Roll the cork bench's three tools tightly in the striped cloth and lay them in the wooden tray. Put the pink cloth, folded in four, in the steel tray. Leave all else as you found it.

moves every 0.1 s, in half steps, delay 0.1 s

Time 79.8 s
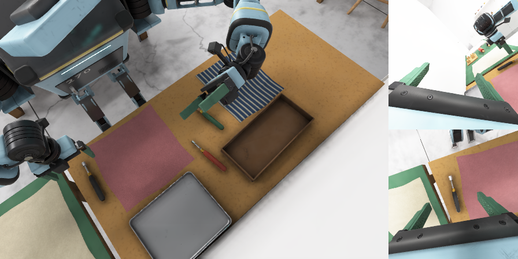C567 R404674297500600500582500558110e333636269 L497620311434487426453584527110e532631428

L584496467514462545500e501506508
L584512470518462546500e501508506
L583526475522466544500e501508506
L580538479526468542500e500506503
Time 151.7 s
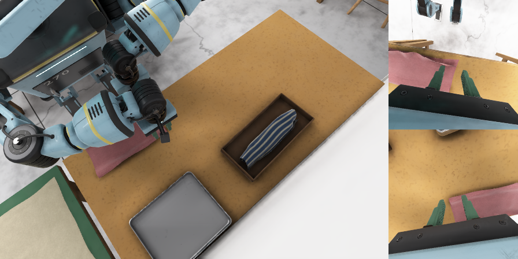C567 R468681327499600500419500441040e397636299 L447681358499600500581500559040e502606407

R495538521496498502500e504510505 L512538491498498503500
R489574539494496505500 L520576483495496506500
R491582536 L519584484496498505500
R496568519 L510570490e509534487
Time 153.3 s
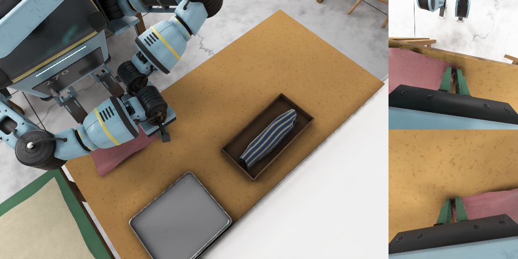C567 R465700333497600498420496440012e397646299 L448699353495600496580506560011e505618403

R492506491499500502495 L494506495
R492506491500500500495 L491506496
R492502491500500500495 L491504496
R488490489501500498500 L489490492504500498500
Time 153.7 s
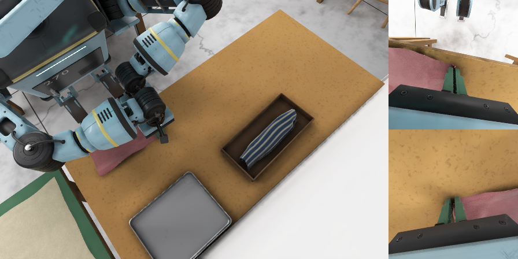C567 R463700332497600498420496440009e396646298 L447699352496600496580506560003e504618401

R485474487502500497500 L486474489505500496500
R484462488504500495500e479480475 L484462488505500494500
R484462491504500495500e484478478 L486462489505500494500
R491476496 L490476493
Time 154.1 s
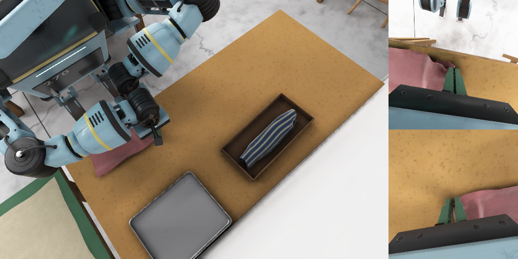C567 R460695329499600499420499440009e392644293 L444695350498600499580502560002e501614397

hold
hold
hold
R500500500
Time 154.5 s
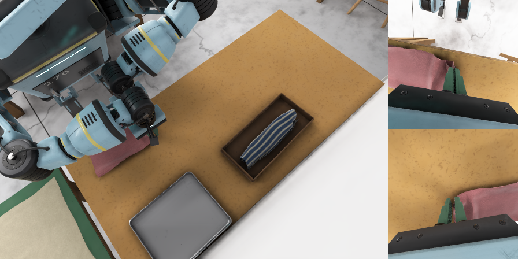C567 R459692329500600500420500440009e391642292 L443692349500600500580500560002e499612395

R495494496 L497496498
R476470482502500501500 L479472482498500499500e480474480
R455446464503500502500 L455446464
R438438452503500502500 L438438452498500496500
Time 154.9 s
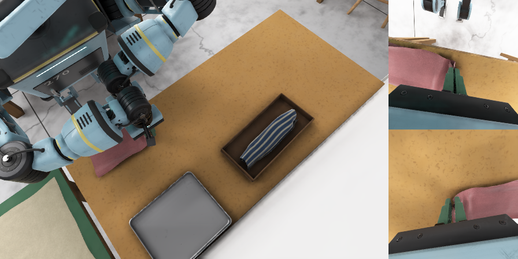C567 R456688326500600500420500440009e389641290 L440688347500600499580501560002e498610394

R432448450503500502500 L432448450
R428472447503500502500 L429472445498500499500
R426498443e424502451 L426498443e436494428
R426526445e422514457 L426526445e436508428
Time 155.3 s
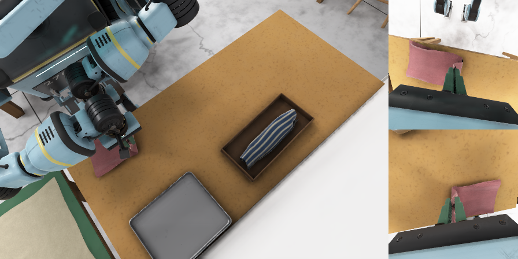C567 R441679315499600502420501440009e376637279 L425679336502600498580500560002e487604381

R431546449e425526464 L434548451e441524432
R440560456e431534472 L444560458
R450562463e443530480 L453562463
R460558470e451530486 L461558469
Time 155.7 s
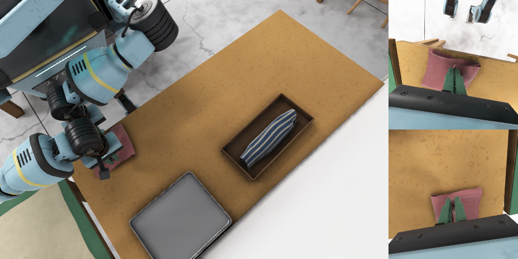C567 R427689305499600503420500440009e359642271 L411689325502600499580499560002e473608366

R468548476499500502510 L468548476497502500510
R481528486500500500503 L482528487
R494510495500500500500
hold
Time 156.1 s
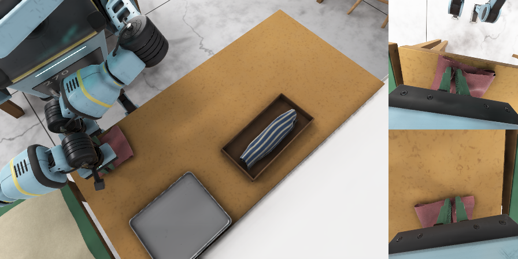C567 R421697300499600503420500440012e351647269 L406697321502600498580500560012e466615359

hold
L500500500
hold
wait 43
R497500498500500500506 L497500498500500500506
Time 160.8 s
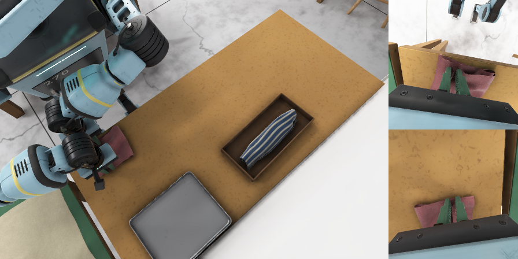C567 R421697300498600502420500440012e351647269 L406697321502600497580500560012e466615359

R484498488 L484500488
R473498480 L473498480
R477498483 L477498483e488526486
Le508538493
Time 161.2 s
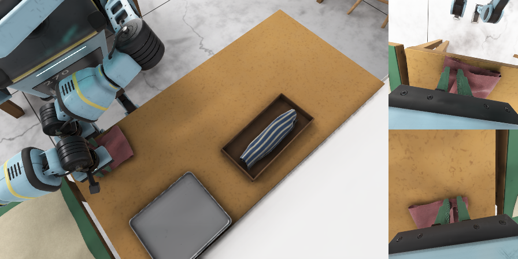C567 R418697298498600502420500440018e347647268 L402697318502600498580500560018e463615357

Le520550497
Le515550496
R497500498500500500506 L497500498500500500506e508548496
R481500489 L482498487e488532489
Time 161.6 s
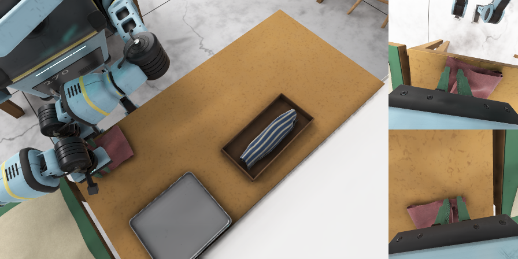C567 R417697297498600502420500440019e346647268 L402697318502600498580500560018e466625356

R471490479500500500510 L470490480500500500512e473510485
R478458479 L468460489
R495426484498500499522 L478428503502500501522
R513430492497500498500 L488432526503500502500
